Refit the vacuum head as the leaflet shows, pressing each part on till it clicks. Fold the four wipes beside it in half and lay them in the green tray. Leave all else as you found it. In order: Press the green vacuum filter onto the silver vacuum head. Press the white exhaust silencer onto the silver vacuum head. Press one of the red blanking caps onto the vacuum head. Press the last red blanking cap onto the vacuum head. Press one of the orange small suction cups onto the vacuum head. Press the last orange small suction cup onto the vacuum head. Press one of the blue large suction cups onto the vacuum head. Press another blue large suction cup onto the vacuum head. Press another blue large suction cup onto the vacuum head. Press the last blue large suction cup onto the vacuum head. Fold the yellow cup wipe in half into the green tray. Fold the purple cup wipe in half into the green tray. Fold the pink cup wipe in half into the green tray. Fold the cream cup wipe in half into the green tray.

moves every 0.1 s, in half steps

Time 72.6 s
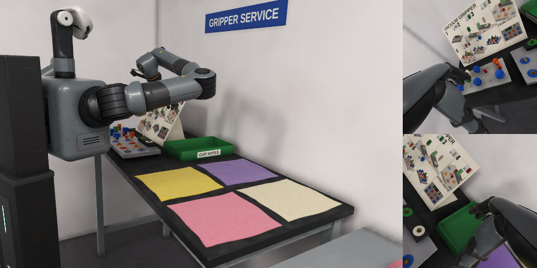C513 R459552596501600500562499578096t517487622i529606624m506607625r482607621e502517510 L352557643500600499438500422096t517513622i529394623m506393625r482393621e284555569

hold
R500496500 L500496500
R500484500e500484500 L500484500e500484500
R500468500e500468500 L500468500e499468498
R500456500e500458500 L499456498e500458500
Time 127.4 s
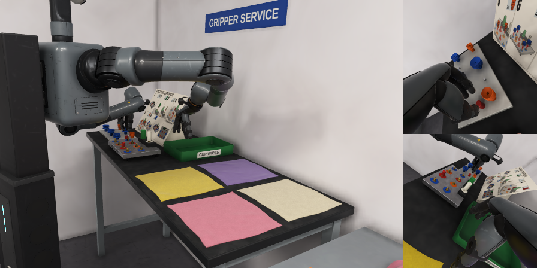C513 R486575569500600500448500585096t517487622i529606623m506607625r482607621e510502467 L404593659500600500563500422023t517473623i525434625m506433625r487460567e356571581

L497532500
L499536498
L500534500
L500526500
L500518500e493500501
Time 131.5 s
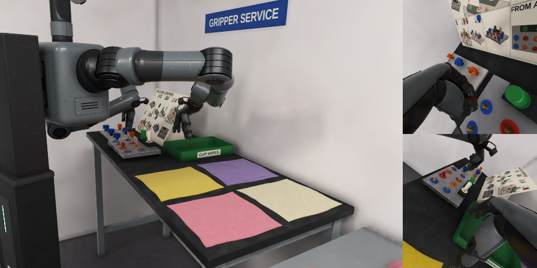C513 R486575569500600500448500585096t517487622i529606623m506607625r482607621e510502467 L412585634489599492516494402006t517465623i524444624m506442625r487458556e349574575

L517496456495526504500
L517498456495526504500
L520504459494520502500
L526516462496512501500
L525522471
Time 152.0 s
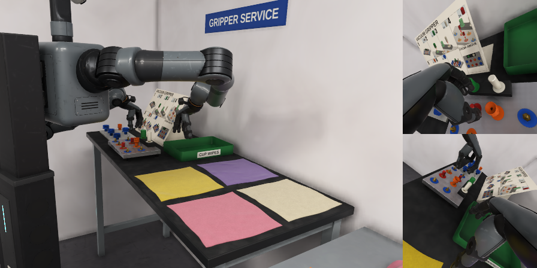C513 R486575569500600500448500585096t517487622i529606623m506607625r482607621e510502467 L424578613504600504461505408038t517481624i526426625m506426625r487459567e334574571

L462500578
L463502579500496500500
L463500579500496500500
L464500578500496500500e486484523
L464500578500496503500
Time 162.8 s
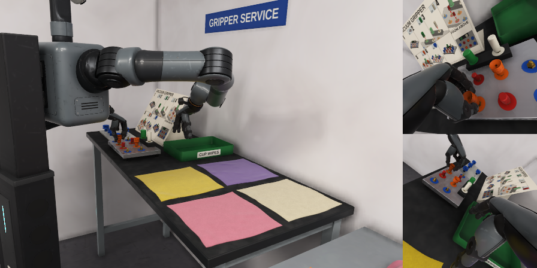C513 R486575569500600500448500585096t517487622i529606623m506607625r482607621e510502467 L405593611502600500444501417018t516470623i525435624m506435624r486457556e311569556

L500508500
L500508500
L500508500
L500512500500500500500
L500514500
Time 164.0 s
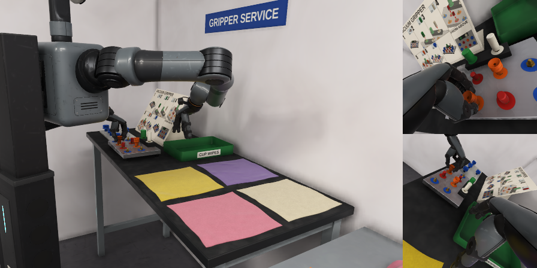C513 R485575568500600500448500585096t517487622i529606623m506607625r482607621e510502467 L405594610503600501445502417018t516469623i525435624m506434624r486457556e311569555

L498516501
L498512501
L500508503
L498504501
L500500500
L500496500
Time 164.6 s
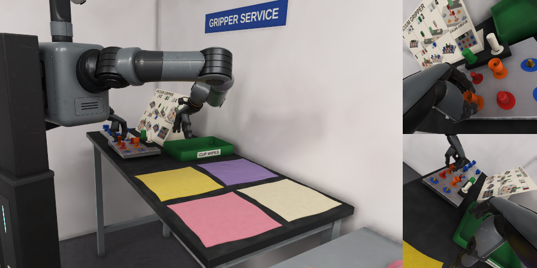C513 R486575569500600500448500585096t517487622i529606623m506607625r482607621e510502467 L405594610502600500445501417018t516469623i525435624m506434624r486457556e311569555

hold
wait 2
L501498502t502484495i499508498m500508497
L501500502t500501500i500501500m500501500
L500502500i500499500m500499500
Lt500501500i500498500m500498500
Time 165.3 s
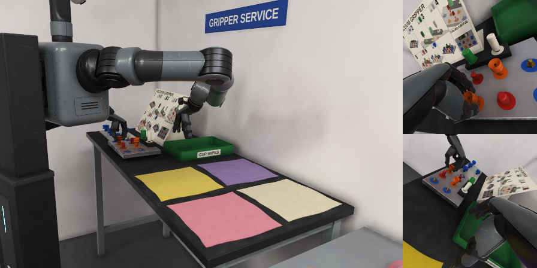C513 R486575569500600500448500585096t517487622i529606623m506607625r482607621e510502467 L405594611502600500445501417021t516471623i525434624m506434624r486457556e311569555

Lt500501500i500498500m500498500
Lt500502500i500497500m500497500
Lt500510500i501491500m500491500r500501504
Lt501515500i501486500m500486500r500501505
Lt501514500r500501505
L500498500m500494500r500501506
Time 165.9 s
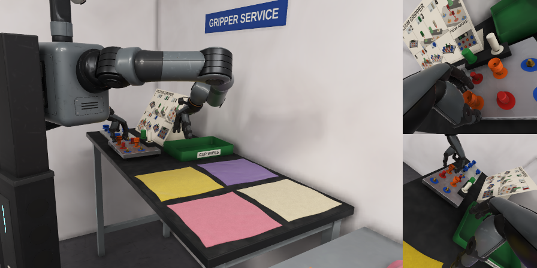C513 R486575569500600500448500585096t517487622i529606623m506607625r482607621e510502467 L405594611502600500444501417049t517485623i527420625m506419624r487459561e311569555

L500488500m500499500r500501505
L500474503t500501500r500501504
L498454504
L496442511r500500501
L490454535500496500500
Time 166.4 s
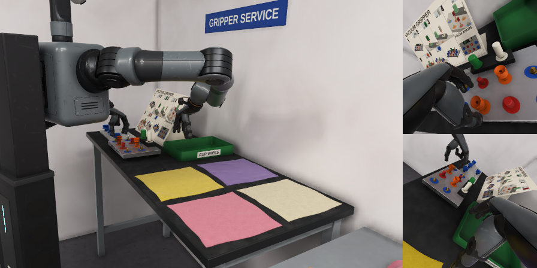C513 R486575569500600500448500585096t517487622i529606623m506607625r482607621e510502467 L405585612502600500445501417054t517489623i527418624m506418624r487460566e312569559

L481476558500492500500
L475492575501492502500e502492530
L471498580500492503500
L471500580498492501500
L471500580500492500500
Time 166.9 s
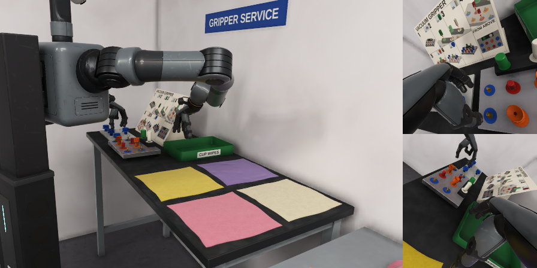C513 R486575569500600500448500585096t517487622i529606623m506607625r482607621e510502467 L399582631501600499451500413054t517489623i527418624m506418624r487460566e315568567

L470502579501492502500
L473506576501492502500
L477522568
L479538555
L486536539
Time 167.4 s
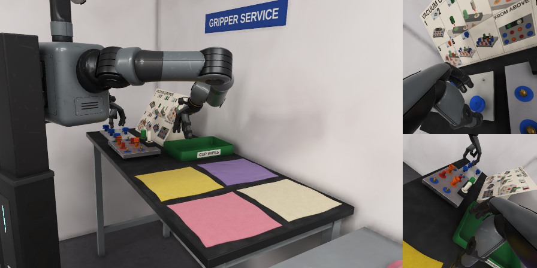C513 R486575569500600500448500585096t517487622i529606623m506607625r482607621e510502467 L392587650500600499455499411054t517489623i527418624m506418624r487460566e316566573

L491524523
L495512510
L498504501
hold
hold
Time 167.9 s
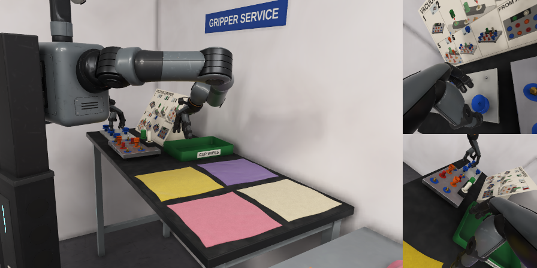C513 R486575569500600500448500585096t517487622i529606623m506607625r482607621e510502467 L391590654500600500455500411054t517489623i527418624m506418624r487460566e316566573

L503508500
L503514500
L501516502
L500514500
L500518500
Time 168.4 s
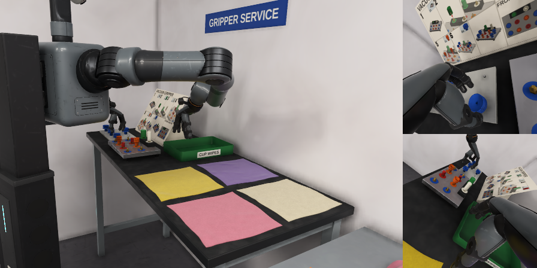C513 R486575569500600500448500585096t517487622i529606623m506607625r482607621e510502467 L392594654500600500455500411054t517489623i527418624m506418624r487460566e317567572

L500526500
L500530500
L500530500
L499522498
L499514498
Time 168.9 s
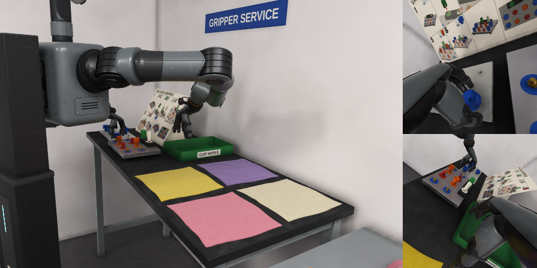C513 R486575569500600500448500585096t517487622i529606623m506607625r482607621e510502467 L392601654500600500455500411054t517489623i527418624m506418624r487460566e317568570

L500506500
L500502500
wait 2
Lt500494500i499506500m500505500
Lt500488500i499511500m500511500
Lt500488500i499512500m500512500
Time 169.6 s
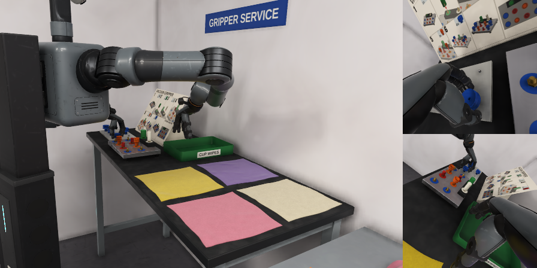C513 R486575569500600500448500585096t517487622i529606623m506607625r482607621e510502467 L392601654500600500455500411039t517481623i526426625m506425625r487460566e317568570

Lt500490500i499512500m500512500
Lt500499500i500502500m500501500
Lt501490498i500504499m500504498r500500499
Lt502476493i499510497m500510496r500500497
Lt503467488i499516495m500515494
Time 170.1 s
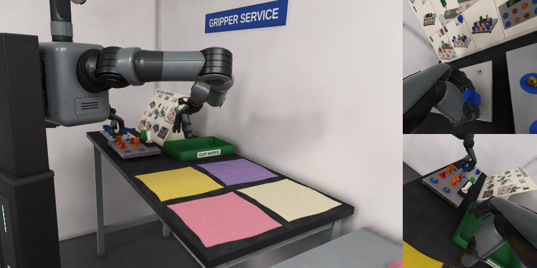C513 R486575569500600500448500585096t517487622i529606623m506607625r482607621e510502467 L392601654500600500455500411030t517476623i526430625m506429624r487460564e317568570

Lt503469489m500515494r500500497
Lt504469489i499519495m500518494r500500497
Lt504471490
Lr500500497
hold
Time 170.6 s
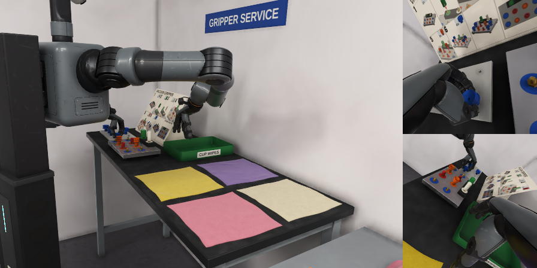C513 R486575569500600500448500585096t517487622i529606623m506607625r482607621e510502467 L392601654500600500455500411024t516473622i525433624m506432624r487460560e317568570

L500498500r500499497
L500494500
L500488500
L500482500t504470489i499516495r500499498
L500480500
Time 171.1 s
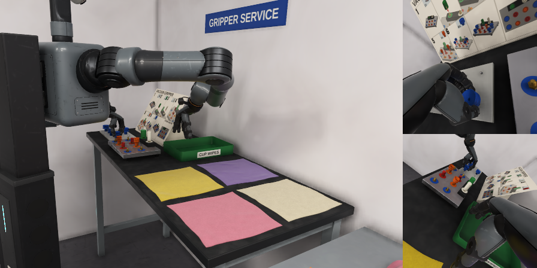C513 R486575569500600500448500585096t517487622i529606623m506607625r482607621e510502467 L392598654500600500455500411027t516475623i525432625m506432624r487458557e317568570

L500478500
L500468497
L502452493
L506450479502500499500
L510458460503502497500
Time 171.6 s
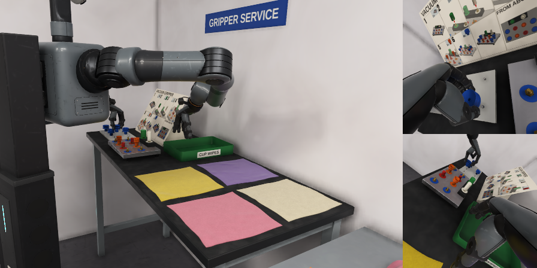C513 R486575569500600500448500585096t517487622i529606623m506607625r482607621e510502467 L393588651501600501455501411029t516477623i525431625m506431625r486458556e316567572

L511470443505504496500
L512482434505504496500
L517492430506504495500e479504457
L517498430508506493500
L515504432506506495500
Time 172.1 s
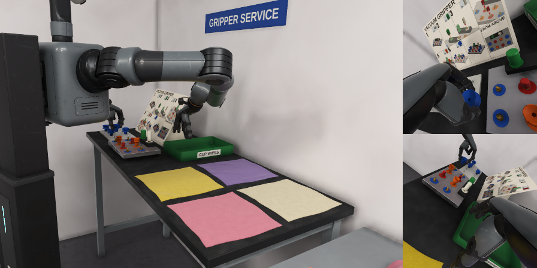C513 R486575569500600500448500585096t517487622i529606623m506607625r482607621e510502467 L396584633506600507451509413030t516478623i526431625m506430625r487458556e311568561

L513508439505504493500
L511512454503504495500
L506516476
L502514493
L500508500
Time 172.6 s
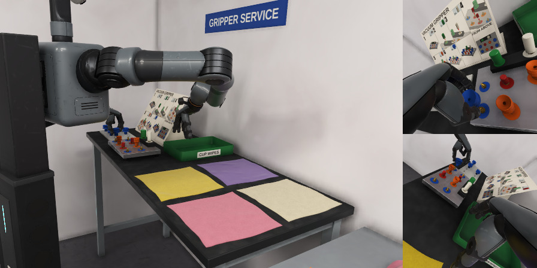C513 R486575569500600500448500585096t517487622i529606623m506607625r482607621e510502467 L398587625509599509450512414031t516478623i526431625m506430625r487458556e309568552

Lt505466488m500517493r500499500
hold
L500500500
hold
L498502501498500501500
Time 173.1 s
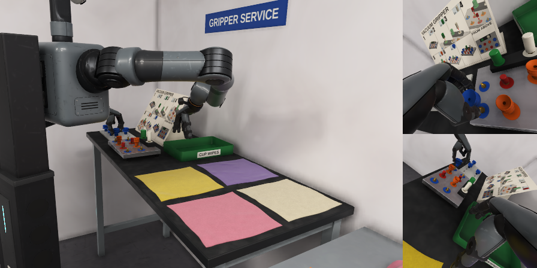C513 R486575569500600500448500585096t517487622i529606623m506607625r482607621e510502467 L398588625509599508450512414031t517478623i526431625m506430625r486457556e309568552

L498506501497500505500
L498508501494500508500
L500506503492500509500
L500504503494500508500
L498504501
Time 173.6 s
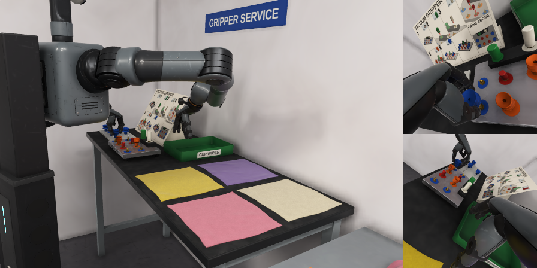C513 R486575569500600500448500585096t517487622i529606623m506607625r482607621e510502467 L398589625502600503449504414031t517478623i526431625m506430625r486457556e311569557

hold
L499500498
hold
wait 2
L500502500498500501500
hold
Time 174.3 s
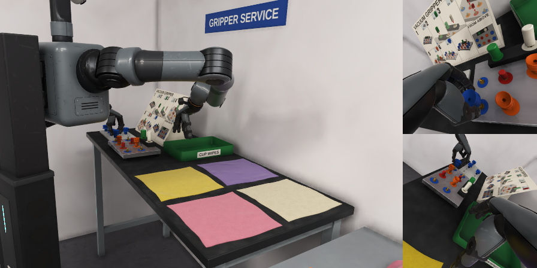C513 R486575569500600500448500585096t517487622i529606623m506607625r482607621e510502467 L397590625502600503449503414031t517478623i526431625m506430625r486457556e311569557

L500500500497500500500
L500500500497500500500
L500502500
L500504500
L500506500
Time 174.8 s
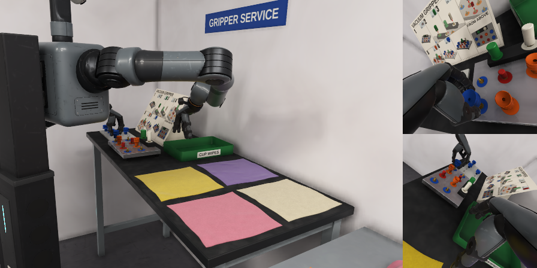C513 R486575569500600500448500585096t517487622i529606623m506607625r482607621e510502467 L397590625502600501449502414031t517478623i526431625m506430625r486457556e311569557

L500506500
L500508500
L500508500
L500510500
L500512500
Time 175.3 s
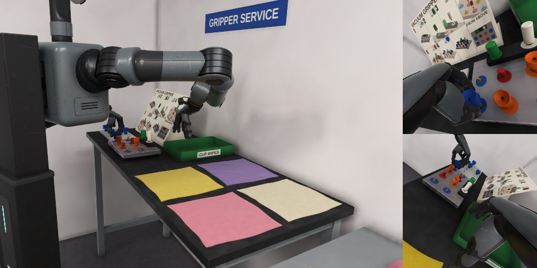C513 R486575569500600500448500585096t517487622i529606623m506607625r482607621e510502467 L397592625502600501449502414031t517478623i526431625m506431625r486457556e311569557

L501510502
L500508500
L500506500500500500500
L500510500
L501512502
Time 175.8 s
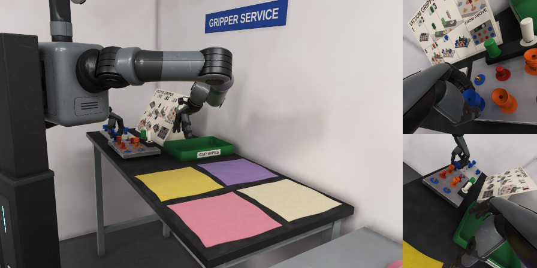C513 R486575569500600500448500585096t517487622i529606623m506607625r482607621e510502467 L398593625502600501449502414031t517478623i526431625m506431625r486457556e311569556

L498514501
L498518501
L500520500
L498522501
hold
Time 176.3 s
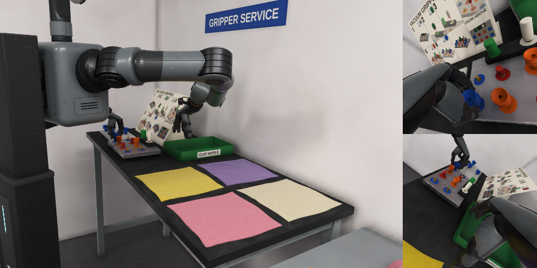C513 R486575568500600500448500585096t517487622i529606623m506607625r482607621e510502467 L398594625502600502449503414031t517478623i526431625m506431624r486457556e311569556

hold
hold
L500516503
L500512503
L501508502
L501504502
